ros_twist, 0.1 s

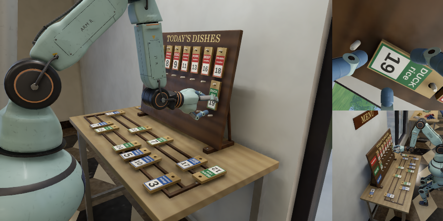R 560 -27 961, 98 0 -22, 22 -3 98, 61, tips 0 -36 146, 35 19 146, -35 19 146. Base. Camera -85 -668 1201, 54 79 -29, 82 -57 1

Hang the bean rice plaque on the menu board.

twist: {linear: {x: -0.117, y: -0.051, z: -0.012}, angular: {x: 1.28, y: 0.62, z: -0.58}}
gripper: {position: 0.084}
thumb: {thumb_x: 0.000, thumb_y: 0.013, thumb_z: 0.002}
index: {index_x: -0.004, index_y: -0.013, index_z: 0.002}
middle: {middle_x: 0.000, middle_y: 0.000, middle_z: 0.000}
cmd_vel: {linear: {x: 0.000, y: 0.000}, angular: {z: 0.00}}
